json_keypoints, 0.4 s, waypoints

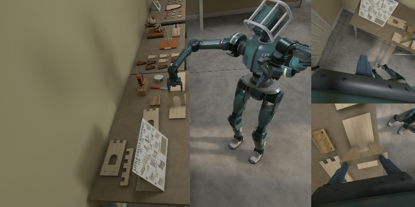R 523 -431 201, 1 1 -100, -70 72 0, 93. L 563 275 654, 33 -22 -92, -56 -83 -1, 0. Base. Camera 1372 666 1386, -37 -63 -68, -76 62 -17
{"right": {"points": [522.3, -432.1, 321.0, 562.7, -471.8, 201.1, 483.8, -390.8, 201.0]}, "left": {"points": [522.6, 301.8, 763.9, 556.9, 267.2, 653.8, 568.2, 283.7, 653.9]}, "base": [0.0, 0.0, 0.000]}

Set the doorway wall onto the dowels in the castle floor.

{"right": {"points": [513.1, -426.9, 299.2, 559.8, -473.5, 184.0, 480.3, -392.7, 175.2]}, "left": {"points": [525.1, 299.5, 763.2, 559.2, 265.1, 652.9, 570.5, 281.7, 653.1]}, "base": [-0.1, 0.0, 0.000]}
